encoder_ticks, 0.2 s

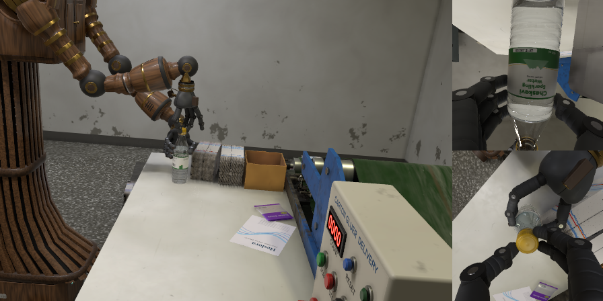R joints 30 -10 79 -9 -110 -50, 605 -157 219, -1 1 -100, 62 79 0, 24, tips 0 -21 145, 23 16 146, 0 21 146, -23 78 145. L joints 34 -14 22 78 -62 150, 595 -151 126, 17 -96 -23, 98 17 0, 53, tips 0 40 144, 23 -33 146, 0 -31 147, -23 -25 147. Torso joints 898. Camera 728 -1691 662, 3 95 -32, 100 0 8
2393,1935,2951,1949,794,1482,24,0,-21,145,23,16,146,0,21,146,-23,78,145,2439,1890,2302,2937,1344,3760,53,0,40,144,23,-33,146,0,-31,147,-23,-25,147,898

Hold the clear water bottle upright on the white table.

2393,1935,2949,1948,796,1479,26,0,-23,145,23,18,146,0,23,146,-23,78,145,2440,1890,2300,2938,1344,3759,38,0,14,139,23,-19,144,0,-16,143,-23,-10,142,897
